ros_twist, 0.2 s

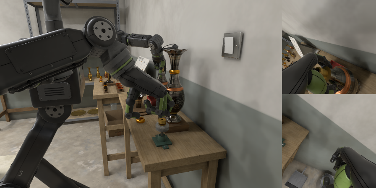R 286 -412 240, 0 0 -100, 99 -17 0, 26, tips 17 18 106, 16 76 108, 6 44 74, -10 40 66, -21 39 59. L 543 211 219, 0 0 -100, -51 -86 0, 42, tips 16 -18 124, 24 -75 126, 6 -75 125, -10 -40 65, -22 -39 59. Base. Camera 178 -793 429, 22 93 -30, 97 -23 -2

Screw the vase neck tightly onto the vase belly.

right_twist: {linear: {x: -0.004, y: 0.000, z: 0.001}, angular: {x: 0.00, y: 0.00, z: 0.00}}
right_gripper: {position: 0.026}
right_thumb: {thumb_x: 0.000, thumb_y: 0.000, thumb_z: 0.000}
right_index: {index_x: 0.000, index_y: 0.000, index_z: 0.000}
right_middle: {middle_x: 0.000, middle_y: 0.000, middle_z: 0.000}
right_ring: {ring_x: 0.000, ring_y: 0.000, ring_z: 0.000}
right_little: {little_x: 0.000, little_y: 0.000, little_z: 0.000}
left_twist: {linear: {x: -0.004, y: 0.000, z: -0.007}, angular: {x: 0.00, y: 0.01, z: -1.74}}
left_gripper: {position: 0.027}
left_thumb: {thumb_x: 0.000, thumb_y: -0.033, thumb_z: -0.013}
left_index: {index_x: -0.001, index_y: 0.021, index_z: -0.008}
left_middle: {middle_x: 0.002, middle_y: 0.020, middle_z: -0.007}
left_ring: {ring_x: 0.000, ring_y: 0.000, ring_z: -0.006}
left_little: {little_x: 0.002, little_y: -0.004, little_z: -0.007}
cmd_vel: {linear: {x: 0.000, y: 0.000}, angular: {z: 0.00}}
